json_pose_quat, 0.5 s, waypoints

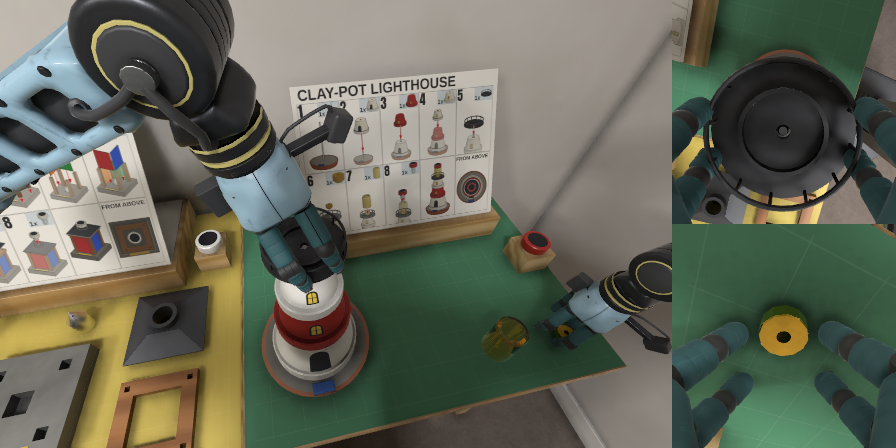R 373 -424 775, 13 9 -99, -58 81 0, 42, tips 19 -29 131, 19 29 131, -19 29 131, -19 -29 131. L 355 29 1062, 13 -26 -96, -92 -40 -1, 83, tips 19 49 131, 19 -51 131, -19 -50 131, -19 49 131. Base. Camera 132 -4 1331, 67 -2 -74, -3 -100 0
{"right": {"position": [0.373, -0.424, 0.775], "rotation": [0.075, -0.304, 0.949, 0.024], "gripper": 0.042, "thumb": [0.019, -0.029, 0.131], "index": [0.019, 0.029, 0.131], "middle": [-0.019, 0.029, 0.131], "ring": [-0.019, -0.029, 0.131]}, "left": {"position": [0.355, 0.029, 1.062], "rotation": [0.074, 0.827, -0.543, 0.125], "gripper": 0.083, "thumb": [0.019, 0.049, 0.131], "index": [0.019, -0.051, 0.131], "middle": [-0.019, -0.050, 0.131], "ring": [-0.019, 0.049, 0.131]}, "base": [0.000, 0.000, 0.000]}

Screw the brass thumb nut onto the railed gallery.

{"right": {"position": [0.373, -0.424, 0.774]}, "left": {"position": [0.354, 0.029, 1.038], "gripper": 0.068, "thumb": [0.019, 0.021, 0.129], "index": [0.020, -0.004, 0.124], "middle": [-0.018, -0.005, 0.124], "ring": [-0.018, 0.006, 0.124]}}
